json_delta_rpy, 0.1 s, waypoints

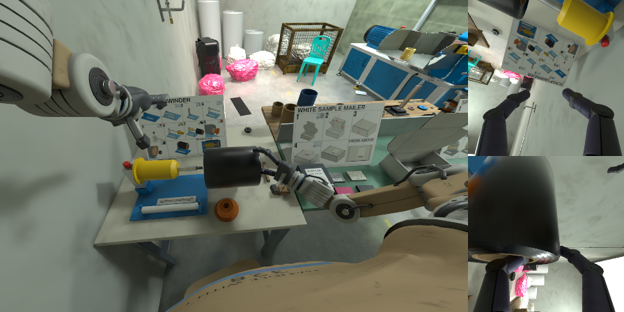R 429 -244 196, 87 49 2, 0 -3 100, 34, tips 0 -25 146, 0 26 146. L 500 52 405, 78 -11 -61, -6 97 -25, 53, tips 0 35 146, 0 -34 146. Base. Head -21 47. Camera 92 -31 622, 63 -24 -74, -36 -93 0

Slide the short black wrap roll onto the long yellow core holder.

{"right": {"position": {"x": 4.5, "y": 11.4, "z": 0.4}, "rotation": {"roll": -0.1, "pitch": -0.1, "yaw": 0.0}, "grip": 0.15, "thumb": {"thumb_x": 0.0, "thumb_y": 26.1, "thumb_z": -11.2}, "index": {"index_x": 0.0, "index_y": -37.7, "index_z": -17.4}}, "left": {"position": {"x": -0.3, "y": -0.3, "z": 0.3}, "thumb": {"thumb_x": 0.0, "thumb_y": 0.9, "thumb_z": 0.2}, "index": {"index_x": 0.0, "index_y": 0.1, "index_z": 0.0}}, "head": {"pan": 0.1, "tilt": 0.0}}
